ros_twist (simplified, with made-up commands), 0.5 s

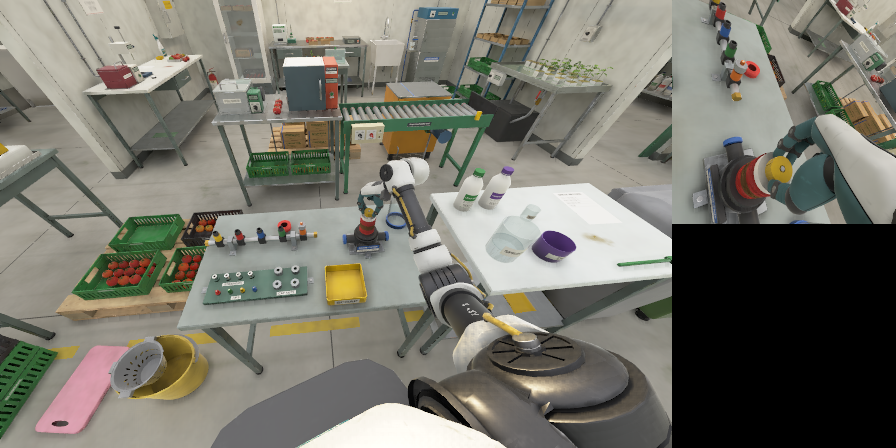R 559 -360 147, 0 -1 -100, 87 50 -1, 23, tips 15 27 124, 25 65 125, 5 65 125, -10 40 59, -21 40 54. Base. Head -22 46. Camera 66 -36 685, 64 -26 -72, -38 -93 0

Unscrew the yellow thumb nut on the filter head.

twist: {linear: {x: 0.002, y: -0.002, z: 0.002}, angular: {x: 0.00, y: 0.00, z: 1.32}}
gripper: {position: 0.008}
thumb: {thumb_x: 0.000, thumb_y: 0.000, thumb_z: 0.000}
index: {index_x: 0.000, index_y: 0.000, index_z: 0.000}
middle: {middle_x: 0.000, middle_y: -0.002, middle_z: -0.002}
ring: {ring_x: 0.000, ring_y: 0.002, ring_z: -0.003}
little: {little_x: -0.001, little_y: 0.003, little_z: -0.004}
cmd_vel: {linear: {x: 0.000, y: 0.000}, angular: {z: 0.000}}
head: {pan: 0.00, tilt: 0.00}
